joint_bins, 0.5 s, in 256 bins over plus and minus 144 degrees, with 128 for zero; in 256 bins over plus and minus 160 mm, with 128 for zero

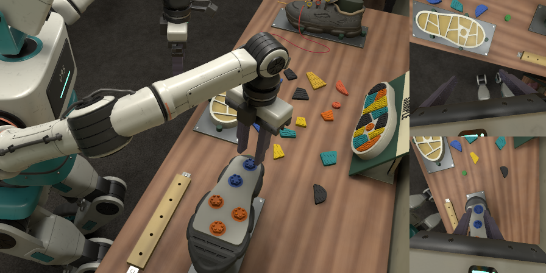R joints 122 15 -118 47 -56 99 161, 585 -191 221, 1 0 -100, 71 -70 0, 37. L joints 119 35 -94 100 -64 98 -114, 418 137 185, 0 0 -100, 0 -100 0, 128. Torso joints 242. Base. Camera 463 -767 897, 2 68 -74, 100 -1 2

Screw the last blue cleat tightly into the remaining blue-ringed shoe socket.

139 132 125 145 135 126 138 132 128 128 128 128 128 128 128 255 127 128 128 128
